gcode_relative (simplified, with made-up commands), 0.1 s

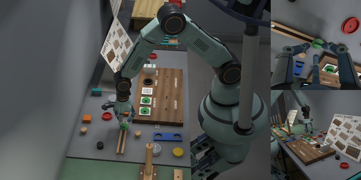R 434 110 822, 0 -1 -100, -11 -99 1, 38, tips 0 -27 147, 23 13 146, -23 13 146. Base. Camera 263 1241 1982, 8 -76 -64, -99 -10 0

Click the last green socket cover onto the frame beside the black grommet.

G91 G1 X0.2 Y0.3 Z-0.7 A0.0 B0.0 C0.0 S37.8
